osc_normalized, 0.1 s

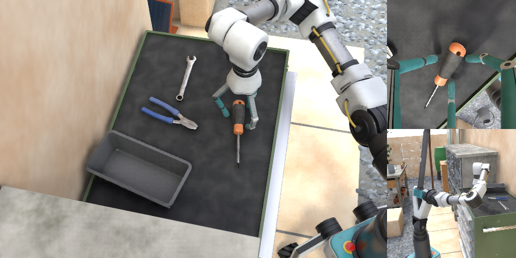R 385 -404 26, 0 0 -100, -87 49 0, 64, tips 0 -38 200, 33 19 199, -33 19 199. Base. Camera 720 169 1068, -16 -48 -86, -92 39 -5

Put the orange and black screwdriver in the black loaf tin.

[0.000, 0.000, 0.000, 0.000, 0.000, 0.000, 0.27, 0.000, 0.000, 0.000, 0.000, 0.000, 0.000, 0.000, 0.000, 0.000, 0.000, 0.000, 0.000]
